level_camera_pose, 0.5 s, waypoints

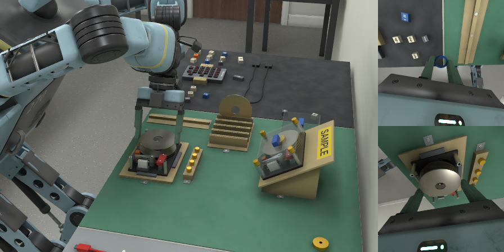R -83 704 1131, -9 91 -41, 97 0 -23, 93. L -60 693 1401, 0 100 0, -48 0 -88, 31. Base. Camera 765, 0 51 86, 100 0 0
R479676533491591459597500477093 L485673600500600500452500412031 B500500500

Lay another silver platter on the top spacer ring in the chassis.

R479677533490591459597500477083 L485673600500600500452500412022
